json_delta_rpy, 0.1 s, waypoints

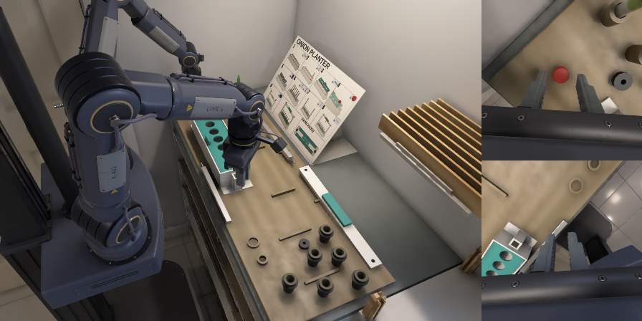R 382 -179 213, 0 0 -100, -71 -70 0, 16. L 438 409 58, 15 14 -98, 71 -71 0, 39. Base. Camera 144 -745 854, 28 67 -69, 93 -38 0

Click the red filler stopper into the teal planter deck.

{"right": {"position": {"x": 0.4, "y": 0.2, "z": -0.1}, "rotation": {"roll": -0.3, "pitch": 0.0, "yaw": -0.3}}, "left": {"position": {"x": -0.8, "y": 2.1, "z": -18.2}, "rotation": {"roll": 0.0, "pitch": 0.0, "yaw": 0.1}}, "base": {"forward": 0.6, "left": 0.7, "turn_left": 0.0}}
